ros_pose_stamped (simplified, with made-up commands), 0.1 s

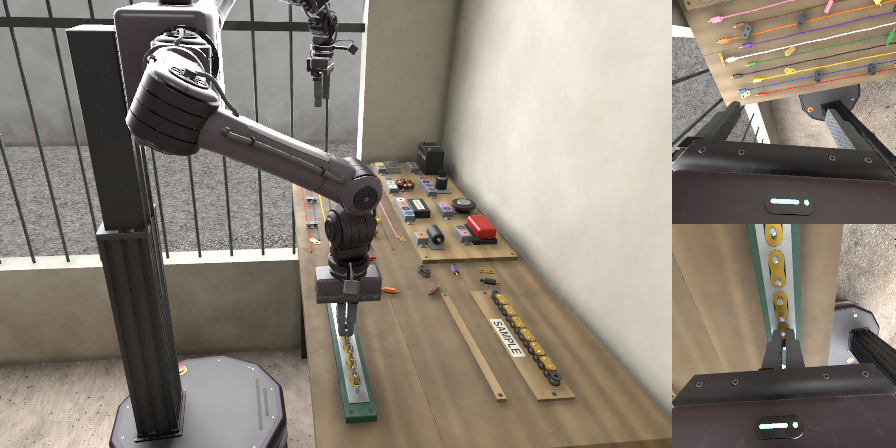R 333 -462 33, 0 3 -100, -100 9 0, 5. L 418 291 289, 0 0 -100, -36 -93 0, 110. Base. Camera 158 -1169 596, 19 88 -44, 98 -20 2
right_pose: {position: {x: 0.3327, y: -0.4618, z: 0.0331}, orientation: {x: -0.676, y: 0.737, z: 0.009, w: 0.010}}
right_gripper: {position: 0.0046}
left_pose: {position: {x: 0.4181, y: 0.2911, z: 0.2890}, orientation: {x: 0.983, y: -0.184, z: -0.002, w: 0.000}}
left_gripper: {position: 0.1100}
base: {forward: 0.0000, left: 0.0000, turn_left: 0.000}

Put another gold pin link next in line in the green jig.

right_pose: {position: {x: 0.3326, y: -0.4611, z: 0.0316}, orientation: {x: -0.677, y: 0.736, z: -0.001, w: 0.000}}
right_gripper: {position: 0.0000}
left_pose: {position: {x: 0.4178, y: 0.2906, z: 0.2893}, orientation: {x: 0.983, y: -0.184, z: -0.002, w: 0.001}}
base: {forward: 0.0000, left: -0.0001, turn_left: -0.001}
